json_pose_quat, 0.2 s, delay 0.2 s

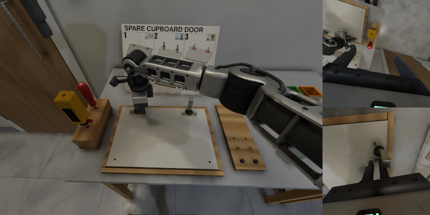R 469 76 893, 0 0 -100, 99 13 0, 16. L 403 288 1215, 0 0 -100, 0 100 0, 110. Base. Head 0 50. Camera 117 0 1320, 64 0 -77, 0 -100 0
{"right": {"position": [0.469, 0.076, 0.893], "rotation": [0.002, -0.659, -0.752, 0.000], "gripper": 0.016}, "left": {"position": [0.403, 0.288, 1.215], "rotation": [0.000, -0.001, 1.000, 0.000], "gripper": 0.110}, "base": [0.000, 0.000, 0.000], "head": [0.001, 0.871]}

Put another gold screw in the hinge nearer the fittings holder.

{"right": {"position": [0.429, 0.038, 0.910]}, "base": [0.000, 0.000, 0.001]}
